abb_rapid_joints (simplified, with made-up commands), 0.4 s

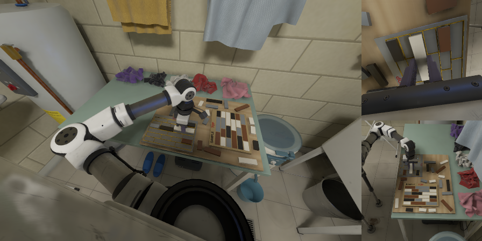R joints -82 91 82 127 85 96 40, 601 123 838, 0 0 -100, -100 -8 0, 22. Torso joints 532. Base. Camera 244 24 1321, 62 20 -76, 31 -95 0
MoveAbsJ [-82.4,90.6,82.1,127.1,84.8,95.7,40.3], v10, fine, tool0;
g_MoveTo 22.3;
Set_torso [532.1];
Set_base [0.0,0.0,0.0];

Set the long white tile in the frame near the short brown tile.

MoveAbsJ [-82.7,89.4,84.6,127.5,87.2,94.4,40.4], v50, fine, tool0;
g_MoveTo 0.2;
Set_base [-0.1,-0.1,0.0];
